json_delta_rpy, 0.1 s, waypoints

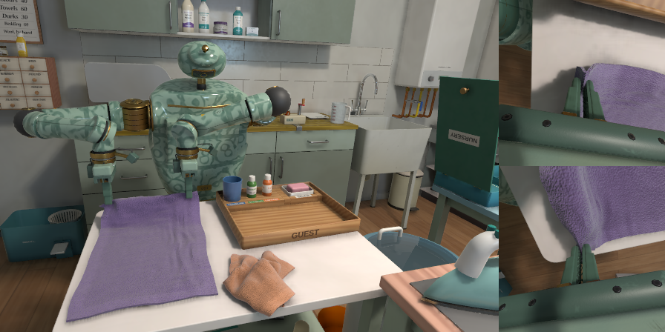R 368 -331 77, 4 0 -100, 100 -4 4, 4. L 382 -92 78, 3 0 -100, 100 -3 3, 6. Base. Camera 1315 -215 495, -89 31 -32, 32 95 4

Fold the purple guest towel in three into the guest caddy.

{"right": {"position": {"x": 14.5, "y": 0.2, "z": 25.7}, "rotation": {"roll": 0.1, "pitch": 1.9, "yaw": 0.0}, "grip": 0.00}, "left": {"position": {"x": 14.0, "y": 0.3, "z": 25.6}, "rotation": {"roll": -0.1, "pitch": 2.1, "yaw": 0.2}, "grip": 0.07}, "base": {"forward": 0.4, "left": -0.8, "turn_left": 0.0}}
